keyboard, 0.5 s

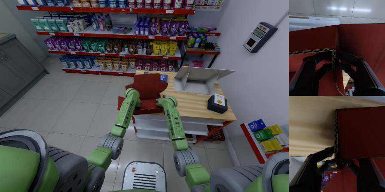R 146 716 508, -4 78 63, -100 0 -7, 4, tips 19 -4 143, 18 16 144, -18 17 144, -18 -4 143. L -75 742 477, 2 96 29, -100 0 6, 0, tips 18 2 143, 18 -13 143, -18 -7 141, -18 9 141. Base. Head 5 52. Camera 1623, 0 78 62, 100 0 0

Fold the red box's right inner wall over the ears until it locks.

R> a3 f12 w1 i1 q1 x4 thumb 0 -2 1 index 0 -1 -1 ring 0 3 -2
